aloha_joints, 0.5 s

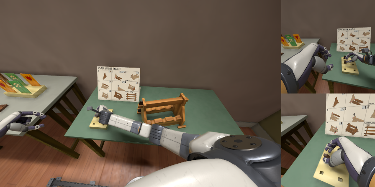R joints 34 -2 -53 70 -11 -50 106, 645 121 874, 32 62 -72, 89 -46 -1, 26, tips 15 26 124, 24 67 126, 6 67 126, -10 40 66, -22 39 60. L joints 5 45 15 114 73 -64 17, 527 319 1082, 22 -57 -79, -96 0 -26, 26, tips 15 -26 124, 23 -67 126, 6 -68 125, -10 -40 66, -21 -39 60. Torso joints 777. Base. Head -23 44. Camera 126 -32 1493, 66 -28 -69, -39 -92 0
[0.082, 0.782, 0.259, 1.996, 1.275, -1.114, 0.301, 0.28, 0.015, -0.026, 0.124, 0.023, -0.067, 0.126, 0.006, -0.068, 0.125, -0.010, -0.040, 0.066, -0.021, -0.039, 0.060, 0.598, -0.028, -0.924, 1.224, -0.193, -0.870, 1.844, 0.27, 0.015, 0.026, 0.124, 0.024, 0.067, 0.126, 0.006, 0.067, 0.126, -0.010, 0.040, 0.066, -0.022, 0.039, 0.060, 0.777, 0.000, 0.000, 0.000, -0.401, 0.768]

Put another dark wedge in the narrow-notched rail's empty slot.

[0.084, 0.782, 0.258, 1.995, 1.275, -1.114, 0.302, 0.28, 0.015, -0.026, 0.124, 0.023, -0.067, 0.126, 0.006, -0.068, 0.125, -0.010, -0.040, 0.067, -0.021, -0.039, 0.060, 0.609, -0.033, -0.952, 1.180, -0.218, -0.847, 1.895, 0.27, 0.015, 0.026, 0.124, 0.023, 0.068, 0.125, 0.006, 0.067, 0.125, -0.010, 0.040, 0.065, -0.021, 0.039, 0.059, 0.777, 0.000, 0.000, 0.000, -0.399, 0.768]
